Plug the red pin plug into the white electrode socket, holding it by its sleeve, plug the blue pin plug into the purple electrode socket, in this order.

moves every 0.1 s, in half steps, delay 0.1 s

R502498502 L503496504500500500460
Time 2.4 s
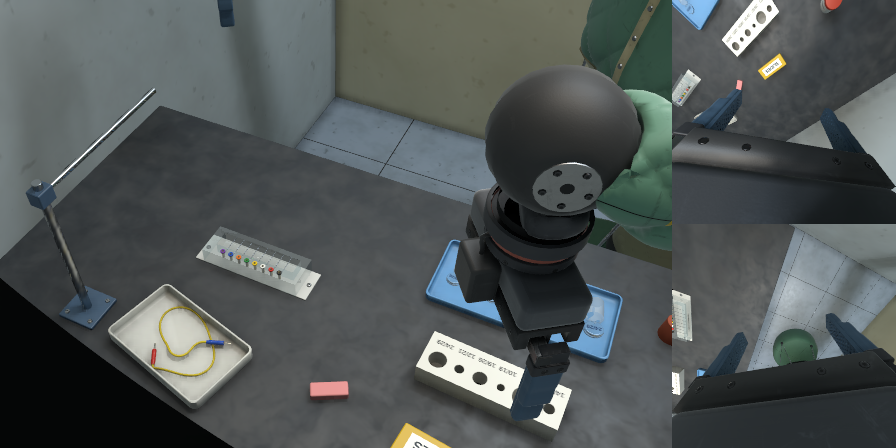C547 R458647501500600500483500598110e506609618 L535626331500600500517500402110e657606327

L495502507500502500460
L482508513500506500460
L455524524500514500460
R501496504 L428538539502524500460
L409552550502534502460e413454515
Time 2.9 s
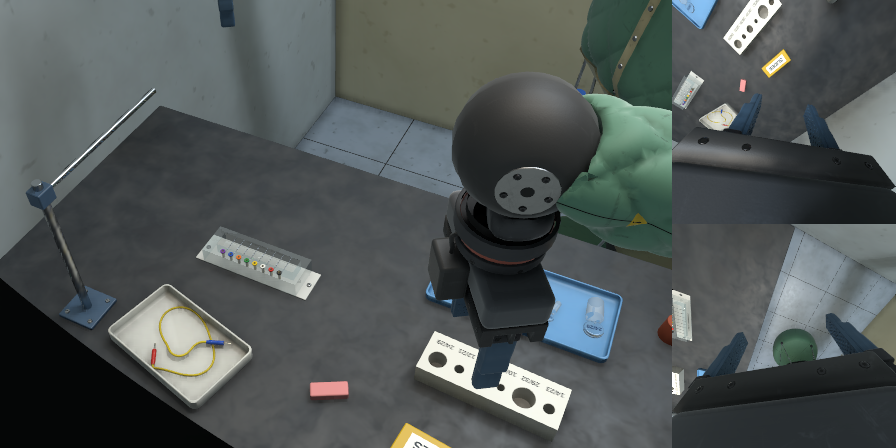C547 R458647501500600500483500598110e506610618 L526631335501600501508501400039e650601328

L404554553502540502471e404456519
L406554553505546503500e400462521
L406554553505550503500e397466526
L405556551505552503500e393476528
L406554553505556505500e390484531
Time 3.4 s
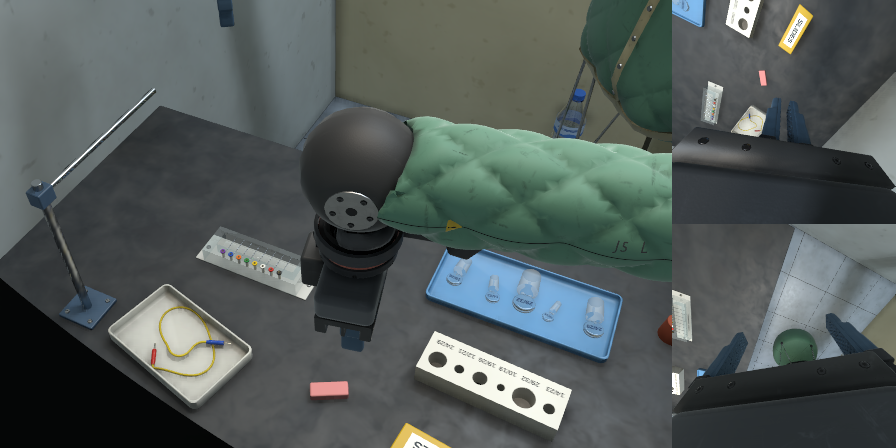C547 R458647501500600500483500598110e506610618 L501646348501600504468504405010e628592333

R502496502 L404554553505558505500
L406554553505558505500
L408554552503558508500
L408554552503558508500e387518542
L408554552503558508500e384520548
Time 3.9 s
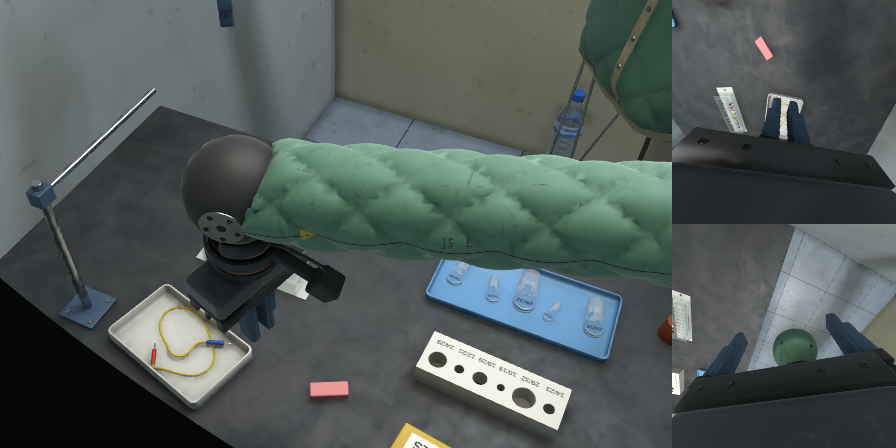C547 R458647501500600500483500598110e506609618 L476661361500600508425506434010e603593341

L405554551505556507500e383528552
L405556551505554507500e384538556
L407554550503550508500e386544560
L411562548501544508500e391550563
L416572545503540508500e397560564
